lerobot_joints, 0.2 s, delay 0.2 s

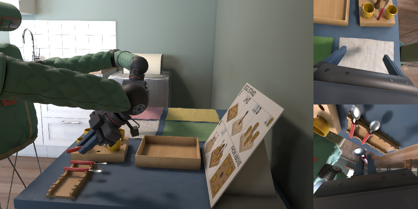R joints 116 51 -121 109 -47 108 4, 596 -301 105, -70 -9 -71, 57 -67 -47, 11. L joints 106 66 -100 128 117 -60 -36, 591 182 119, -2 -57 -82, -100 4 0, 109. Torso joints 461. Base. Camera 976 -1058 419, -20 95 -22, 98 21 2
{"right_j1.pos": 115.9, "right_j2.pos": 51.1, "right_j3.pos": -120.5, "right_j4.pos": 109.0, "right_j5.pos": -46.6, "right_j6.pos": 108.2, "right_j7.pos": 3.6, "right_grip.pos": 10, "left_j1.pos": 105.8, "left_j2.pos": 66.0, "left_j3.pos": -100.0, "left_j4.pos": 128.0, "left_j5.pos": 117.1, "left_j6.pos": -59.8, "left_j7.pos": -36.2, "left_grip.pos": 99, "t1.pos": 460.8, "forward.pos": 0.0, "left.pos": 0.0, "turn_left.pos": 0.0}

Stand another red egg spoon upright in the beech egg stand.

{"right_j1.pos": 113.4, "right_j2.pos": 50.7, "right_j3.pos": -116.0, "right_j4.pos": 108.1, "right_j5.pos": -46.2, "right_j6.pos": 110.3, "right_j7.pos": -10.3, "right_grip.pos": 6, "left_j1.pos": 105.8, "left_j2.pos": 66.0, "left_j3.pos": -100.0, "left_j4.pos": 128.0, "left_j5.pos": 117.1, "left_j6.pos": -59.7, "left_j7.pos": -36.2, "left_grip.pos": 99, "t1.pos": 460.8, "forward.pos": 0.0, "left.pos": 0.0, "turn_left.pos": 0.0}
